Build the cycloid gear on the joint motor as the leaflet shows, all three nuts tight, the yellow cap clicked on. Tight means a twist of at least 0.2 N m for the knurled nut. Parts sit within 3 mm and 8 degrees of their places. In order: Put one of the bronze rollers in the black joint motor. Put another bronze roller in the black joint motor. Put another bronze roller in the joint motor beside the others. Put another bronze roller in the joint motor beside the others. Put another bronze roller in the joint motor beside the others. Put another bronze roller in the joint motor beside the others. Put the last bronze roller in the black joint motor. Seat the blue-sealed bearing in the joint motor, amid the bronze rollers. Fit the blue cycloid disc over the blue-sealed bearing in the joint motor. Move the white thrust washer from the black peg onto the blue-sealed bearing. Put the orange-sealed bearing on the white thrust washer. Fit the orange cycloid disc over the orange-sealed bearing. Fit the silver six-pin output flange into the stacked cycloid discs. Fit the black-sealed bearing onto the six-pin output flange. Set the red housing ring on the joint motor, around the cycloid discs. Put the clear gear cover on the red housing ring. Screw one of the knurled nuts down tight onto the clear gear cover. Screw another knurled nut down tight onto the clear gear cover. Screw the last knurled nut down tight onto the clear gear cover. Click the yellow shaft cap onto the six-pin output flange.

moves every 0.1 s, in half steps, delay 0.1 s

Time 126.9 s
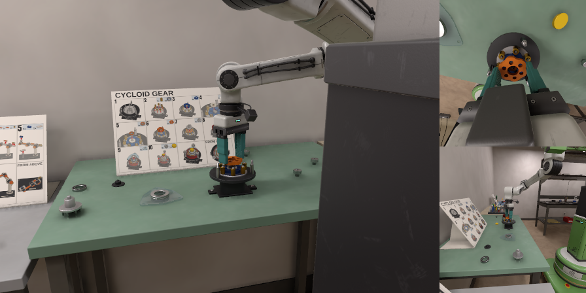C517 R509578470500600500571500570056e588501440

R500508500
R500508500
R500508500
R500508500
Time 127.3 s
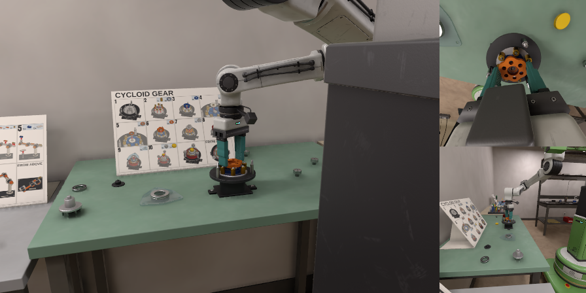C517 R509580470500600500571500570056e588502440

R500508500500500500500
hold
R500500500
hold
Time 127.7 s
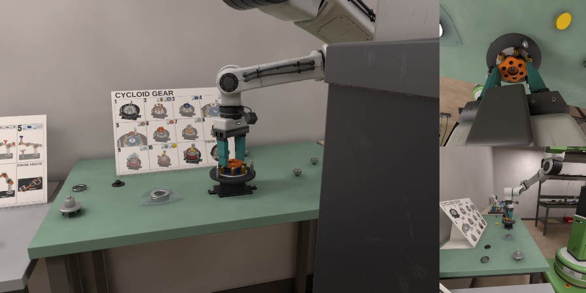C517 R509580470500600499571501570056e588502440

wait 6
R500502500
R500504500
hold
R499504498
hold
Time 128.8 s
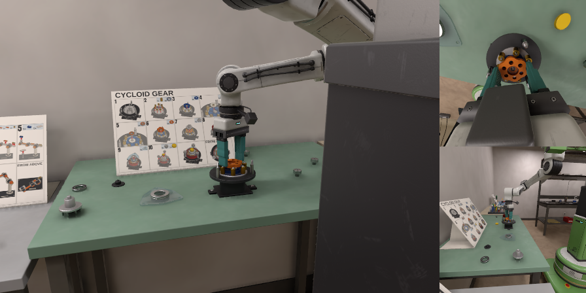C517 R509580470500600500571500570056e588502440

R501504497
hold
R502504499
hold
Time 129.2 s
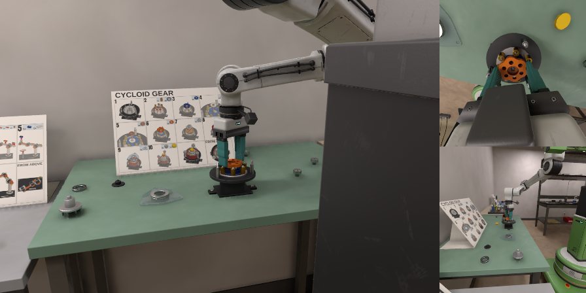C517 R509580470500600500571500570056e588502440

hold
R500504500
R498504501
hold
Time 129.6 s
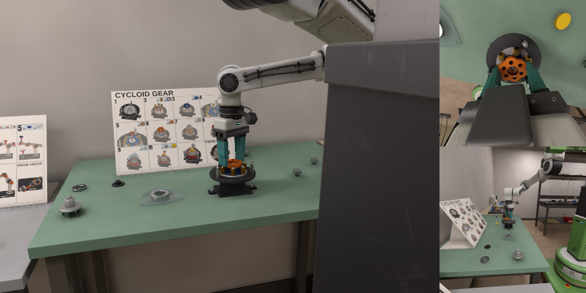C517 R509580470500600500571500570056e588502440

R499504498
hold
R501504497
hold
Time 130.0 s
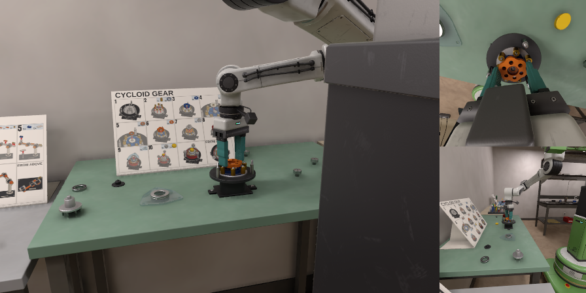C517 R509580470500600500571500570056e588502440

R503504498
R502504499
hold
hold
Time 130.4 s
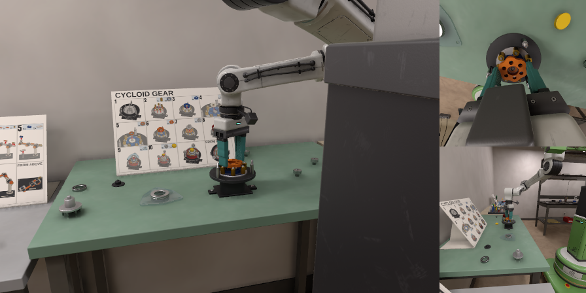C517 R509580470500600500571500570056e588502440

R500504500
hold
hold
R500502500500500500510
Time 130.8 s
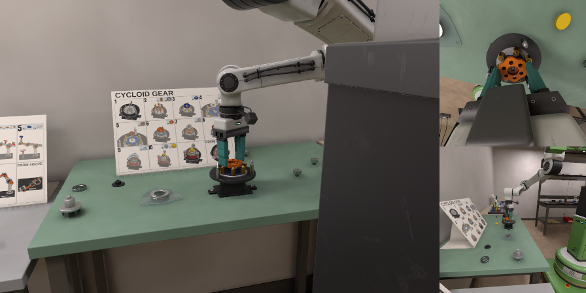C517 R509580470500600500571500570056e588502440

R500500500500500500505
hold
hold
hold
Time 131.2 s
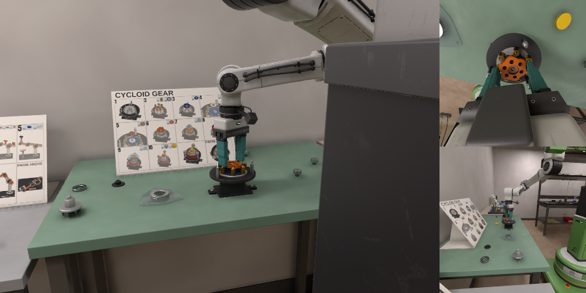C517 R509580470500600500571501570063e588502440

hold
hold
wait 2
R504500502
hold
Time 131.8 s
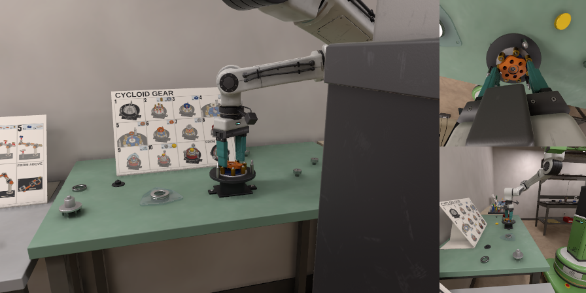C517 R509580470500600500571500570061e588502440

hold
R501498502
hold
hold
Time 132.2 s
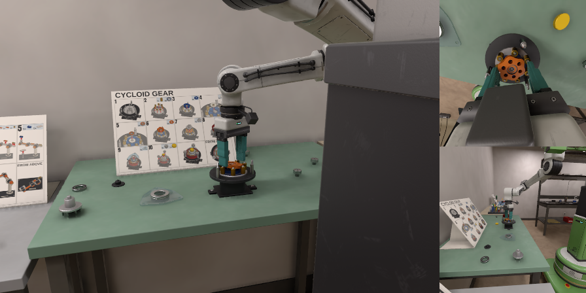C517 R510580471500600500571500570061e588502440

R500500500
R499500498
R498500497
hold
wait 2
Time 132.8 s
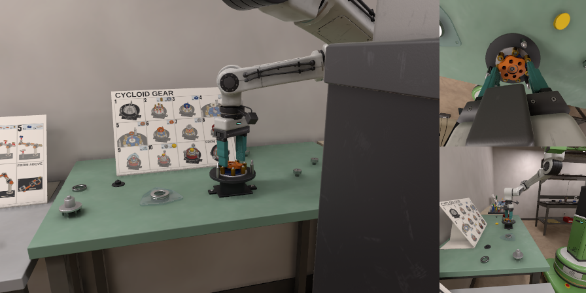C517 R510580470500600500571500570061e588502440

R500498500
R500494500
R500492500
R500492500
R499494498
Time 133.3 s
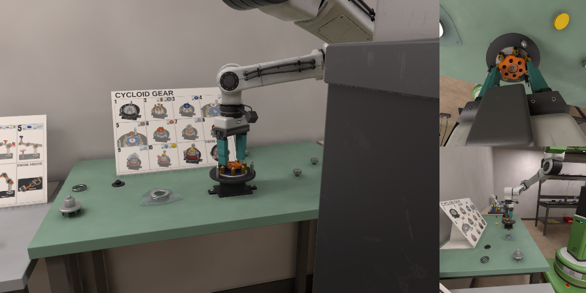C517 R510579470500600500571500570061e588502440

hold
R499498498
R499498498500500500469
hold
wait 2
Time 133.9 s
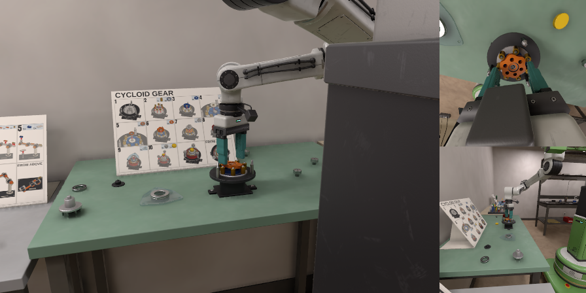C517 R509578470500600500571500570060e588501440

hold
hold
hold
hold
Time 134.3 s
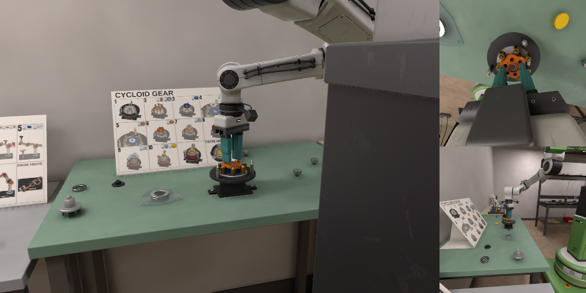C517 R509578470500600500571500570030e588501440

R500500500
R500504500
R500508500
R500508500
R500508500
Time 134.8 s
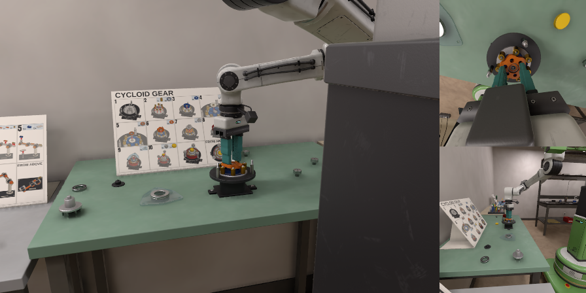C517 R509579470500600500571500570030e588502440

R500508500
R500508500
hold
hold
